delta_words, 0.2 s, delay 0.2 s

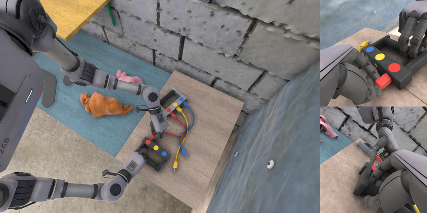R -114 896 137, 24 90 36, 50 -43 75, 21, tips 15 29 123, 22 66 125, 5 65 125, -12 43 56, -28 40 51. L -45 892 240, -23 93 -27, -61 8 79, 6, tips 13 -36 124, 22 -61 126, 5 -52 123, -12 -43 56, -28 -40 51. Base. Camera 917, -1 91 41, 100 2 0

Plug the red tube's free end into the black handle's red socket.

R left 2 down 1 away 1 tipaway 0 open 1t500499500i500501500m500501500r500500500l500500500 L right 1 up 6 away 1 tipaway 0 close 6t502498499i500502499m500493501r500500507l501502506 B500500500
